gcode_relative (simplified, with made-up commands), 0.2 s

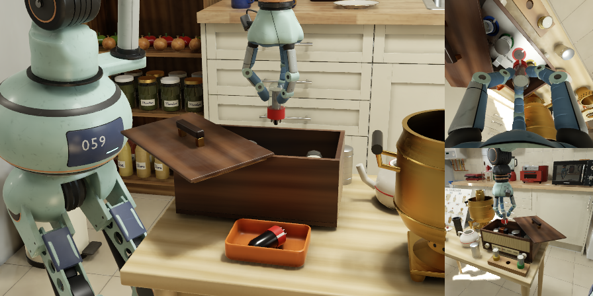R 461 112 929, 0 -1 -100, 69 73 -1, 22, tips 0 -16 146, 18 11 146, -16 10 146. Base. Camera 1137 -675 1209, -67 65 -35, 70 71 -3

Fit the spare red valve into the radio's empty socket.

G91 G1 X6.6 Y-3.5 Z-5.8 A0.2 B-0.1 C-8.3 S6.1
